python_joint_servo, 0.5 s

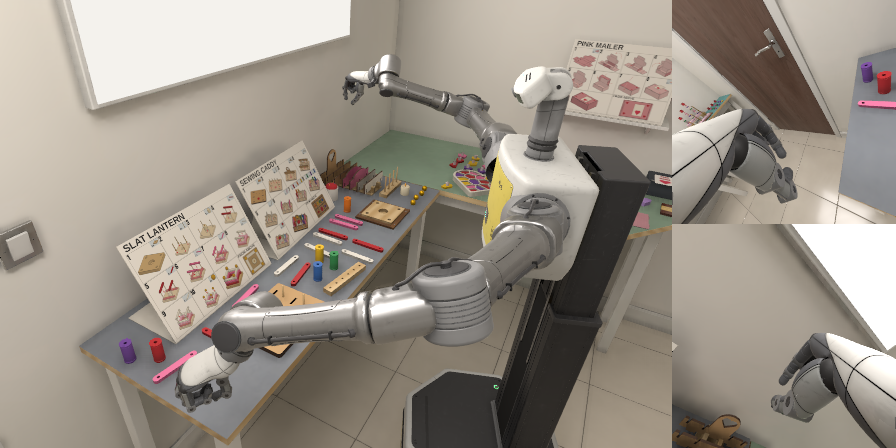R joints 12 88 6 101 46 -67 44, 599 -712 1204, 27 -29 -92, 82 -43 38, 8, tips 16 33 134, 17 68 136, 7 47 81, -11 44 71. L joints 81 81 -98 72 -96 41 -138, 702 547 973, 0 0 -100, -90 -43 0, 6, tips 17 -34 123, 18 -67 124, 7 -47 80, -11 -43 71. Torso joints 726. Base. Camera 384 1064 1720, 12 -84 -52, -99 -16 2
right.servo_j([0.204, 1.530, 0.104, 1.759, 0.795, -1.169, 0.771])
right.gripper.move(0.008)
right.move_thumb(0.016, 0.033, 0.134)
right.move_index(0.017, 0.068, 0.136)
right.move_middle(0.007, 0.047, 0.081)
right.move_ring(-0.011, 0.044, 0.071)
left.servo_j([1.418, 1.415, -1.712, 1.249, -1.674, 0.711, -2.400])
left.gripper.move(0.006)
left.move_thumb(0.017, -0.034, 0.123)
left.move_index(0.018, -0.067, 0.124)
left.move_middle(0.007, -0.047, 0.080)
left.move_ring(-0.011, -0.043, 0.071)
torso.move(0.726)
base.move(0.000, 0.000, 0.000)

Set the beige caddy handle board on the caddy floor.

right.servo_j([0.210, 1.379, 0.295, 1.684, 1.086, -1.453, 0.454])
right.move_index(0.016, 0.068, 0.136)
right.move_middle(0.007, 0.047, 0.080)
left.servo_j([1.416, 1.414, -1.712, 1.249, -1.676, 0.709, -2.399])
left.move_index(0.018, -0.066, 0.124)
torso.move(0.727)
